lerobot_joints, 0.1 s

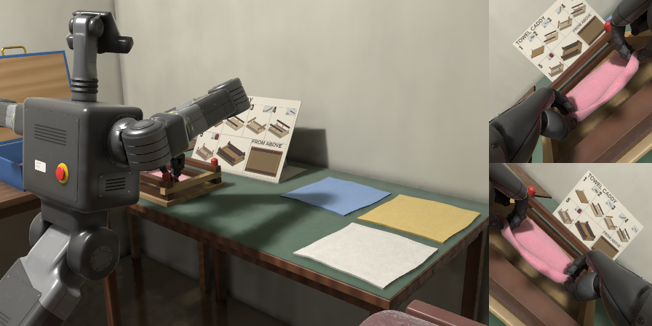R joints 110 -2 -109 116 -132 88 -60, 406 102 819, 16 2 -99, 98 11 17, 2, tips 16 42 123, 23 59 125, 7 58 125, -10 43 56, -22 42 51. L joints 85 88 -91 137 41 -46 55, 420 289 810, 16 -4 -99, -96 23 -17, 2, tips 16 -41 122, 22 -58 125, 5 -57 124, -10 -43 56, -22 -42 51. Torso joints 182. Base. Camera -674 -1133 1349, 73 62 -29, 64 -77 -3
{"right_j1.pos": 110.4, "right_j2.pos": -2.3, "right_j3.pos": -109.1, "right_j4.pos": 116.2, "right_j5.pos": -131.6, "right_j6.pos": 88.1, "right_j7.pos": -60.3, "right_grip.pos": 2, "right_thumb_x.pos": 15.9, "right_thumb_y.pos": 41.6, "right_thumb_z.pos": 122.7, "right_index_x.pos": 22.7, "right_index_y.pos": 58.8, "right_index_z.pos": 125.3, "right_middle_x.pos": 7.0, "right_middle_y.pos": 58.2, "right_middle_z.pos": 124.7, "right_ring_x.pos": -10.1, "right_ring_y.pos": 42.7, "right_ring_z.pos": 55.7, "right_little_x.pos": -22.0, "right_little_y.pos": 41.9, "right_little_z.pos": 51.1, "left_j1.pos": 85.0, "left_j2.pos": 88.0, "left_j3.pos": -91.3, "left_j4.pos": 137.4, "left_j5.pos": 40.7, "left_j6.pos": -46.0, "left_j7.pos": 54.8, "left_grip.pos": 2, "left_thumb_x.pos": 15.8, "left_thumb_y.pos": -41.1, "left_thumb_z.pos": 122.3, "left_index_x.pos": 22.4, "left_index_y.pos": -58.4, "left_index_z.pos": 124.7, "left_middle_x.pos": 4.7, "left_middle_y.pos": -57.4, "left_middle_z.pos": 124.2, "left_ring_x.pos": -10.0, "left_ring_y.pos": -43.3, "left_ring_z.pos": 56.2, "left_little_x.pos": -21.7, "left_little_y.pos": -42.1, "left_little_z.pos": 50.9, "t1.pos": 181.8, "forward.pos": 0.0, "left.pos": 0.0, "turn_left.pos": 0.0}

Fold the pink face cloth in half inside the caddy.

{"right_j1.pos": 109.2, "right_j2.pos": -2.5, "right_j3.pos": -108.5, "right_j4.pos": 116.2, "right_j5.pos": -132.3, "right_j6.pos": 89.7, "right_j7.pos": -60.9, "right_grip.pos": 0, "right_thumb_x.pos": 18.4, "right_thumb_y.pos": 64.6, "right_thumb_z.pos": 111.4, "right_index_x.pos": 20.6, "right_index_y.pos": 43.6, "right_index_z.pos": 119.2, "right_middle_x.pos": 5.9, "right_middle_y.pos": 46.0, "right_middle_z.pos": 118.3, "right_ring_x.pos": -10.3, "right_ring_y.pos": 43.0, "right_ring_z.pos": 55.3, "right_little_x.pos": -21.4, "right_little_y.pos": 41.1, "right_little_z.pos": 51.5, "left_j1.pos": 84.5, "left_j2.pos": 88.4, "left_j3.pos": -91.6, "left_j4.pos": 137.9, "left_j5.pos": 39.4, "left_j6.pos": -45.7, "left_j7.pos": 55.7, "left_grip.pos": 0, "left_thumb_x.pos": 18.9, "left_thumb_y.pos": -63.3, "left_thumb_z.pos": 111.5, "left_index_x.pos": 20.8, "left_index_y.pos": -45.5, "left_index_z.pos": 119.6, "left_middle_x.pos": 4.9, "left_middle_y.pos": -45.2, "left_middle_z.pos": 118.0, "left_ring_x.pos": -10.3, "left_ring_y.pos": -42.7, "left_ring_z.pos": 56.7, "left_little_x.pos": -21.4, "left_little_y.pos": -42.1, "left_little_z.pos": 50.9, "t1.pos": 181.4, "forward.pos": -0.1, "left.pos": 0.0, "turn_left.pos": 0.0}
